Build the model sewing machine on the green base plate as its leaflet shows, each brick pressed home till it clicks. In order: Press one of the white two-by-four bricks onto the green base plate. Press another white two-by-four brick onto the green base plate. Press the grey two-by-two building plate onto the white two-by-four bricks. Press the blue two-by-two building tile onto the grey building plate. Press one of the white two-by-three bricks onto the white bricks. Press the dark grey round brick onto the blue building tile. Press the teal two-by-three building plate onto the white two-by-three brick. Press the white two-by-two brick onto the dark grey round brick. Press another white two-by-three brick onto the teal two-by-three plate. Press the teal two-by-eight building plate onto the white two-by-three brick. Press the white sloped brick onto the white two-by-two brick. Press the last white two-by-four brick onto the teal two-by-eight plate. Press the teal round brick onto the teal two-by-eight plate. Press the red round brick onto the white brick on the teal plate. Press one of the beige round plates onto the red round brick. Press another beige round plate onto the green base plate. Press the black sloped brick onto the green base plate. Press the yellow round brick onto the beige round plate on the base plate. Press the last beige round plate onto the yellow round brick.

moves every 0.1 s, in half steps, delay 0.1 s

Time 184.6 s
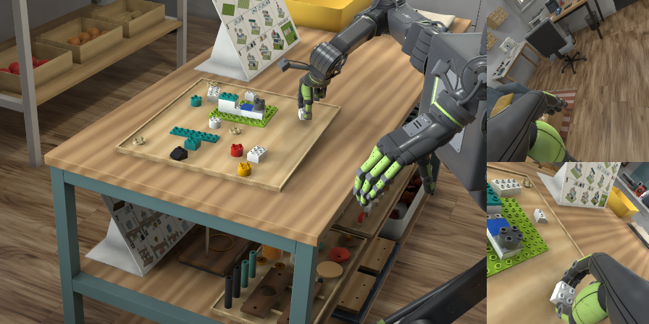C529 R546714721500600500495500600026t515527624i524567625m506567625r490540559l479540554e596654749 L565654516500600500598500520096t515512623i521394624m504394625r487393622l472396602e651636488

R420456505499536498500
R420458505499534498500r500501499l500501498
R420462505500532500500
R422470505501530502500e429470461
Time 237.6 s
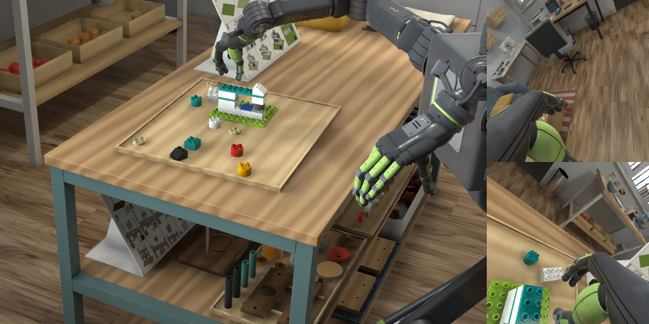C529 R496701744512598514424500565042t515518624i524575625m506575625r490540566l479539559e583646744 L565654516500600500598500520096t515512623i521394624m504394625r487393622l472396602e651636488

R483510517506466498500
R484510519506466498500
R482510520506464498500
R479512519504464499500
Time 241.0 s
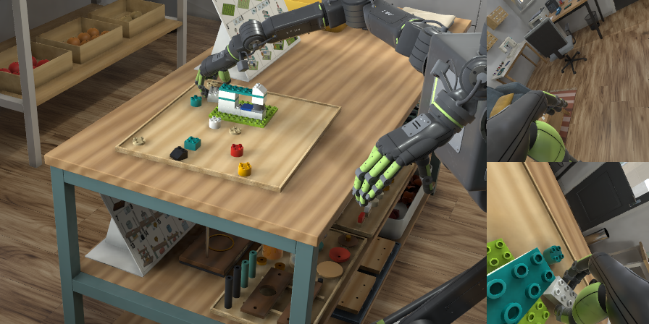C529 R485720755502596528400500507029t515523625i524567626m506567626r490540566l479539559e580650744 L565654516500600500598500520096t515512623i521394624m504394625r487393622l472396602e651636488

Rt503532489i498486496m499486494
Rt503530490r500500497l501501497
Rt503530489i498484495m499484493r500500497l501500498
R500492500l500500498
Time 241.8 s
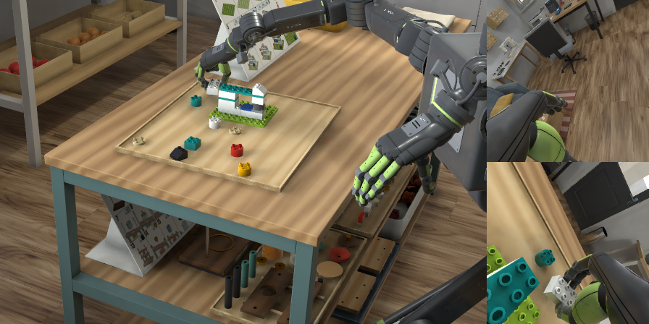C529 R485713755503596528401500511026t515526624i523567625m505567625r490540559l479540554e582649744 L565654516500600500598500520096t515512623i521394624m504394625r487393622l472396602e651636488

R505464490500536500500
R506470489500536500500r500501498l500501499
R508472486500536500500
R509476486502536499500
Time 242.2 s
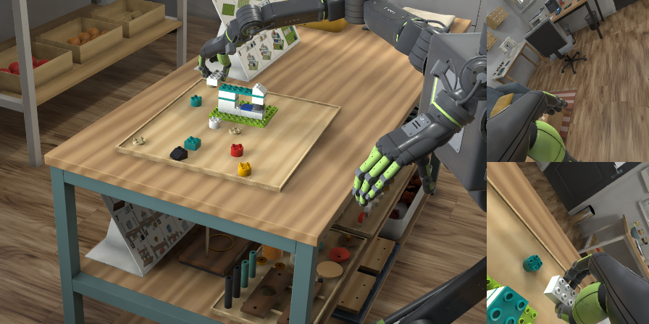C529 R487705753511596525408500540026t515526624i523567625m505567625r490541557l478541552e579647743 L565654516500600500598500520096t515512623i521394624m504394625r487393622l472396602e651636488

R511480483502536499500r499501499l500501499
R511482483500536500500e480482486
R511484483500536500500
R512486482499536498500
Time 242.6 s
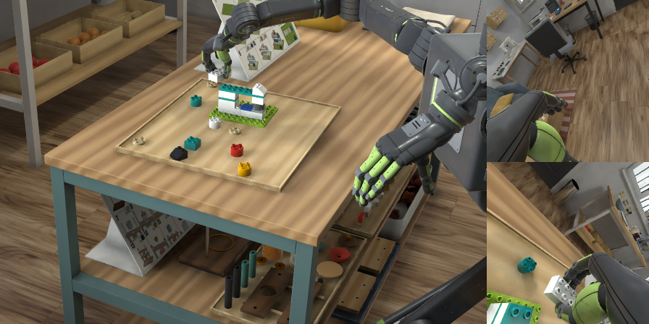C529 R489702749516596522421500561026t515526624i523567625m505567625r490542556l478542551e576645741 L565654516500600500598500520096t515512623i521394624m504394625r487393622l472396602e651636488

R512488482499536498500
R513488484502536499500
R513490484502536499500
R512490482500534500500
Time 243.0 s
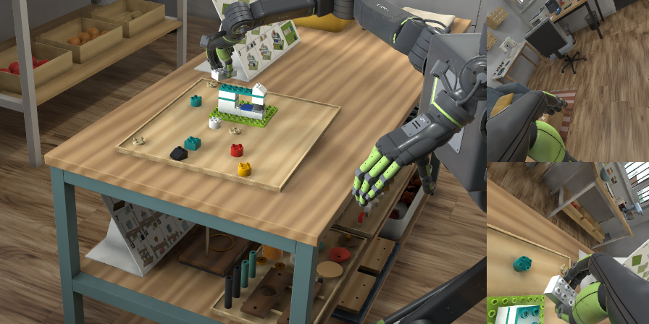C529 R492700746522596517441500580026t515526624i523567625m505567625r490542556l478542551e571642737 L565654516500600500598500520096t515512623i521394624m504394625r487393622l472396602e651636488

R512490482499534498500
R513490484499536498500
R512490482500536500500
R512490482500536500500
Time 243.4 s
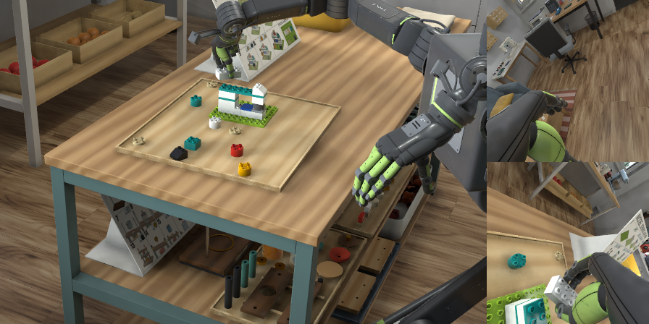C529 R495698741526596509468500595026t515526624i523567625m505567625r490542556l478542551e565641732 L565654516500600500598500520096t515512623i521394624m504394625r487393622l472396602e651636488

R514490482500536500500t501529489r500501500
R515490483500536500500
R517492483499536498500
R516492481499534498500
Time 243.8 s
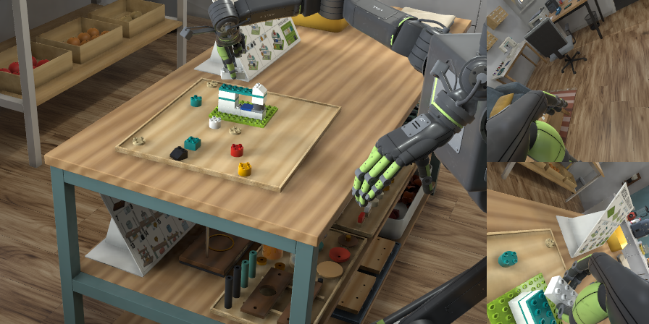C529 R499696737528596501495501600026t514526624i523567625m505567625r490543556l478542551e560640729 L565654515500600500598500520096t515512623i521394624m504394625r487393622l472396602e651636488

R517490478500536500500
R519490477500536500500
R519494477500534500500e489494487
R519500477500532500500e491490488
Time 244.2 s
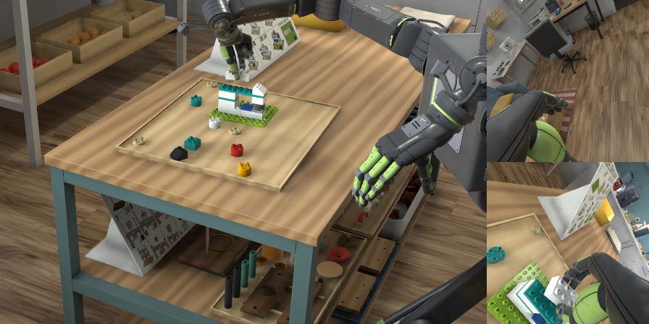C529 R502695732527596494519501598026t514526624i523567625m505567625r490543556l478542551e558640726 L565654515500600500598500520096t515512623i521394624m504394625r487393622l472396602e651636488

R516512481500522500500e495496493
R510522487499514498500
R505516496
R502504499
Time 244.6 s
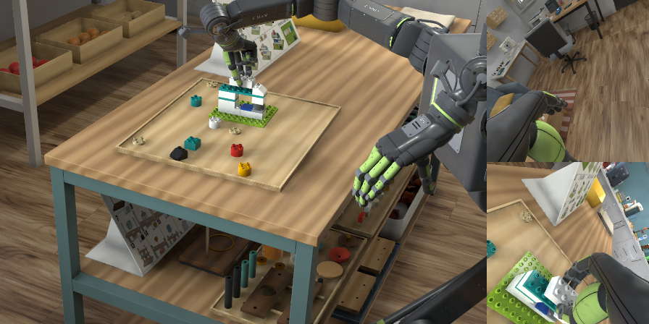C529 R504698728527596490534500594026t514526624i523567625m505567625r490543556l478542551e556640724 L565654515500600500598500520096t515512623i521394624m504394625r487393622l472396602e651636488

hold
hold
R504500499501500502500
R505500496501500504500
R503502497501500504500
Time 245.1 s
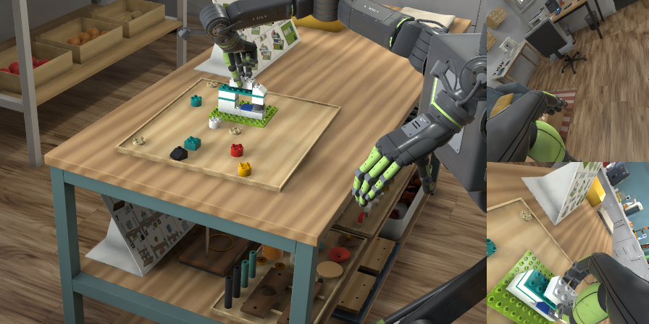C529 R505699728526596490534500594026t514526624i523567625m505567625r490543556l478542551e557640725 L565654515500600500598500520096t515512623i521394624m504394625r487393622l472396602e651636488

R502506499t504530489m500484494
hold
hold
hold
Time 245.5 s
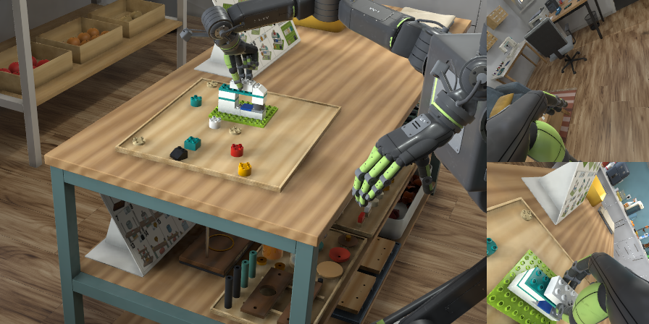C529 R505700728525596491534500594026t514526624i523567625m506567625r490543556l478542551e557640725 L565654515500600500598500520096t515512623i521394624m504394625r487393622l472396602e651636488

R502498499501500497500
R502500499
R502504499
R502506499
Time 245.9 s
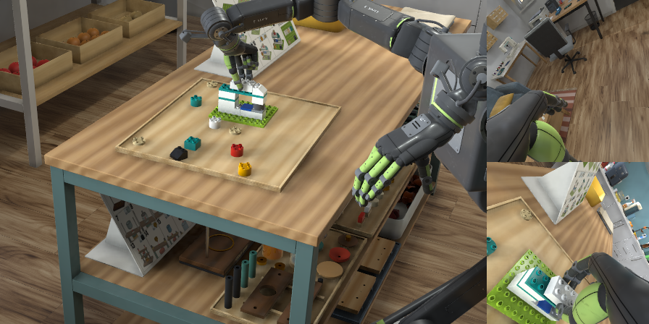C529 R505700728526596491534499594026t514526624i523567625m506567625r490543556l478542551e557640725 L565654515500600500598500520096t515512623i521394624m504394625r487393622l472396602e651636488

R503510501
R503518501
R503526501499500498500
R500534500
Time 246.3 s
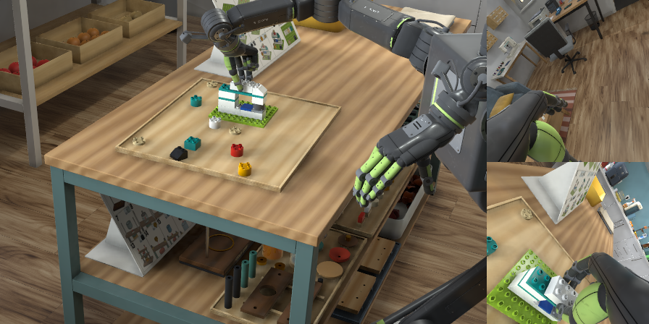C529 R505701728526596492534499594025t514526624i523567625m506567625r490543556l478542551e556641725 L565654515500600500598500520096t515512623i521394624m504394625r487393622l472396602e651636488

R501532502
R503522501
R503506501
R503494501
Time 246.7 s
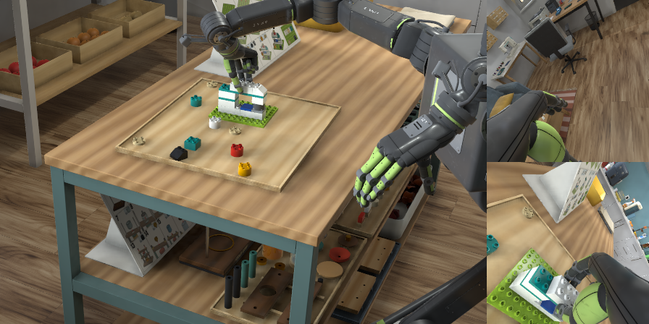C529 R505702728526596491534499594025t513526624i523566625m506567625r490543556l478542551e556642724 L565654515500600500598500520096t515512623i521394624m504394625r487393622l472396602e651636488

R503494501
hold
hold
hold
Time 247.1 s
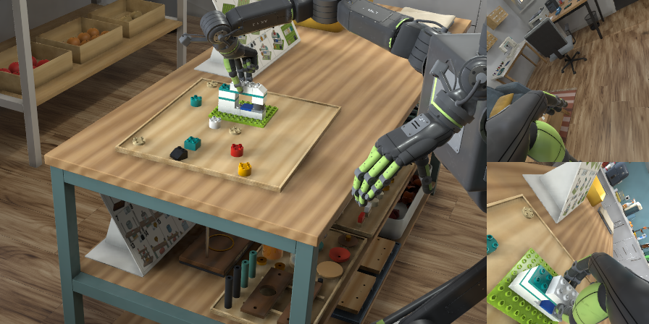C529 R505702728527596491534499594026t514526624i523566625m506566625r490543556l478542551e556641725 L565654516500600500598500520096t515512623i521394624m504394625r487393622l472396602e651636488

R500496500
hold
Rt502516496i499492498m500492497
R502494499t500499500i500499500m500499500
Rt500498500i500502500m500502500
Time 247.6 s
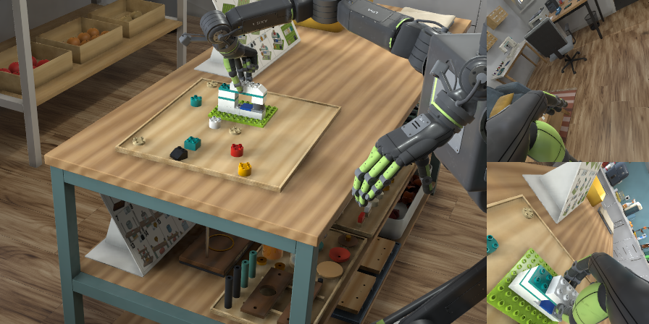C529 R505702728527596491534499594026t514525624i523567625m506567625r490543556l478542551e556641725 L565654515500600500598500520096t515512623i521394624m504394625r487393622l472396602e651636488

Rt500497500i500504500m500504500
Rt500494500i500509500m500508500r500499502l500499501
Rt501494500i500507500m500507500r500500504l501497503
Rt501497500i500504500m500504500r500499504l500499504
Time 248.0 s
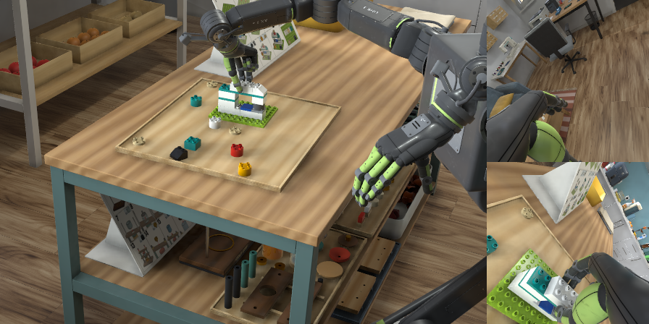C529 R505701728527596491534499594035t514521624i523571625m506571626r490543556l478542551e556641725 L565654515500600500598500520096t515512623i521394624m504394625r487393622l472396602e651636488

Rr500497504l500499503
R502484499r500498504l500501504
R500458500r500498504l501499504e506474498
R488446507502500506500r500500502l501499504e501464491
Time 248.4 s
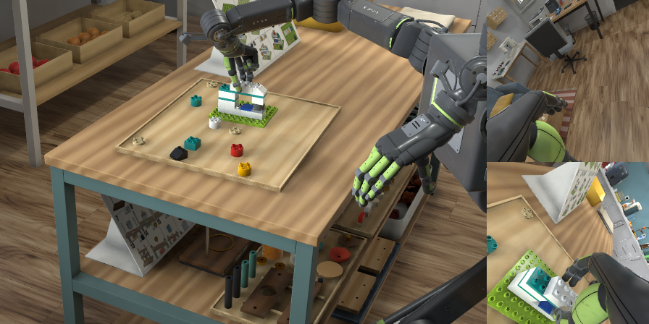C529 R505700728527596491534499594042t515518624i523575625m506575626r490540562l478540555e556641725 L565654515500600500598500520096t515512623i521394624m504394625r487393622l472396602e651636488

R466452518506500515500r500500502
R448482527506500521500r500500502
R437520531508498525500r500500502
R433546533508498527500
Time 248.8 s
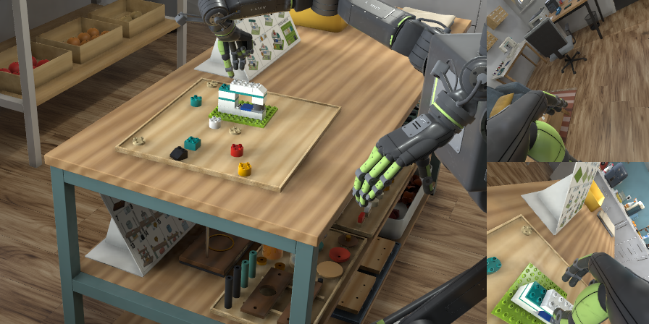C529 R498692731517598494534500594042t515518624i523575625m506575626r490540565l479539559e555636722 L565654515500600500598500520096t515512623i521394624m504394625r487393622l472396602e651636488

R433554533509498529500
R435556532509498529500
R441554530508498527500
R454550525508498520500
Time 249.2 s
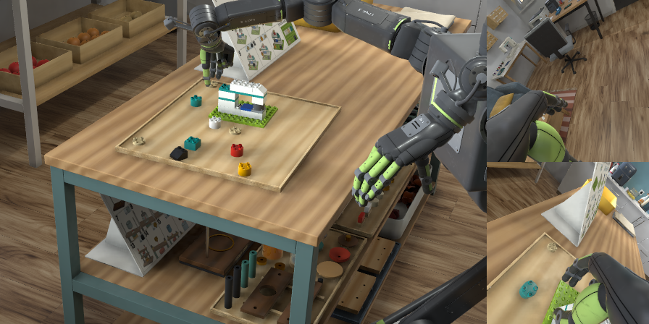C529 R480704739495600501533500595042t515518624i523575625m506575626r490540566l479539559e549644716 L565654515500600500598500520096t515512623i521394624m504394625r487393622l472396602e651636488

R470544516505500513500
R482530509503500507500
R493512503
hold
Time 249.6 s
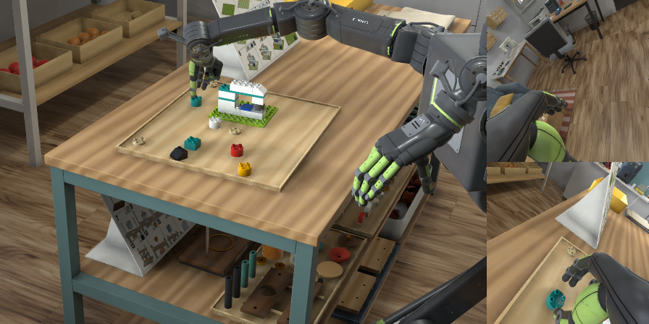C529 R474713743487599505532500595042t515518624i523575625m506575626r490540566l479539559e547649713 L564654515500600500598500520096t515512623i521394624m504394625r487393622l472396602e651636488

hold
hold
R504506499
R503514497
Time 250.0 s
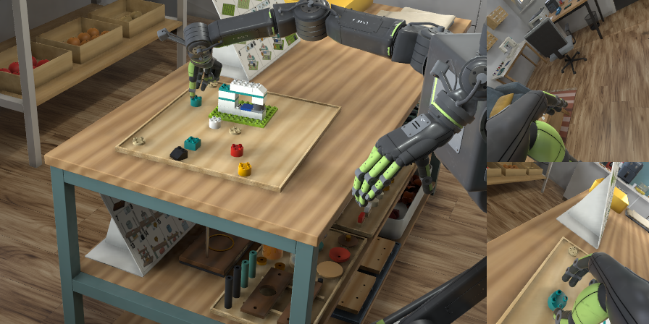C529 R474713743487599505532500595042t515518624i523575625m506575626r490540566l479539559e547649713 L565654515500600500598500520096t515512623i521394624m504394625r487393622l472396602e651636488

R501520497
R502522499
R502522499
R502518499
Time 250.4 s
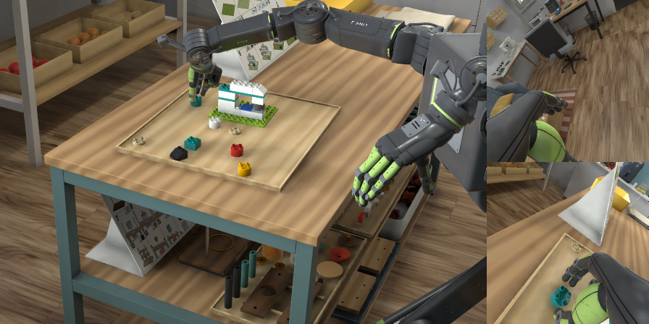C529 R474717742487599505532500595042t515518624i523575625m506575626r490540566l479539559e546651712 L565654515500600500598500520096t515512623i521394624m504394625r487393622l472396602e651636488

R502508499
hold
R503498501
hold
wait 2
